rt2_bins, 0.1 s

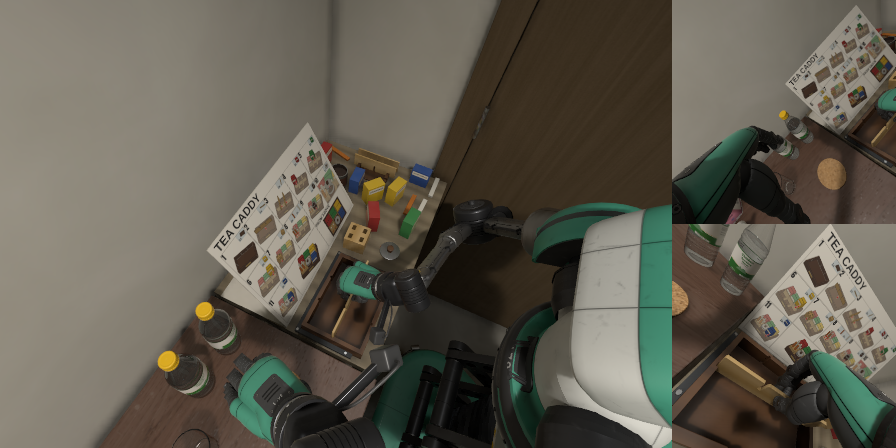R 425 -73 69, 6 -14 -99, 100 -7 7, 1, tips 16 39 124, 24 54 126, 6 55 125, -10 43 56, -22 42 51. L 429 205 311, 0 0 -100, -96 27 0, 96, tips 15 12 123, 21 -106 124, 4 -106 125, -13 -107 122, -28 -104 102. Base. Camera 346 254 848, 21 -53 -82, -90 -42 4

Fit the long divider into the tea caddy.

0 128 128 126 128 128 128 255 128 128 128 128 128 128 128 128 128 128 128 128 128 128 128 128 128 128 128 128 128 0 128 128 128 128 128 128 128 128 128 128 128 128 128 128 128 128 128 128
